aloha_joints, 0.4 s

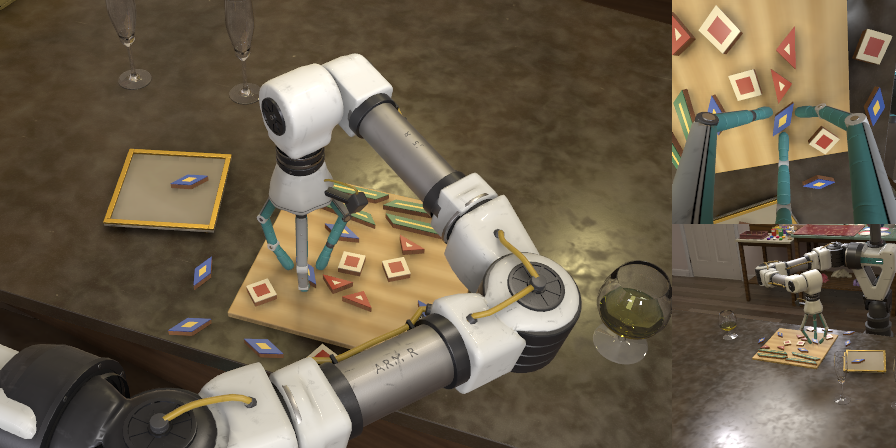R joints 96 42 -78 102 -91 100 96, 530 -122 845, 0 0 -100, -81 59 0, 36, tips 0 -25 200, 21 12 199, -22 12 199. Torso joints 211. Base. Camera -238 -502 1820, 64 28 -72, 40 -92 0
[1.678, 0.738, -1.362, 1.788, -1.596, 1.744, 1.674, 0.21, 0.000, -0.025, 0.200, 0.021, 0.012, 0.199, -0.022, 0.012, 0.199, 0.211, 0.000, 0.000, 0.000]

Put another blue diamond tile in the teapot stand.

[1.680, 0.738, -1.361, 1.787, -1.594, 1.745, 1.676, 0.17, 0.000, -0.020, 0.200, 0.017, 0.010, 0.200, -0.017, 0.010, 0.199, 0.211, 0.000, 0.000, 0.000]
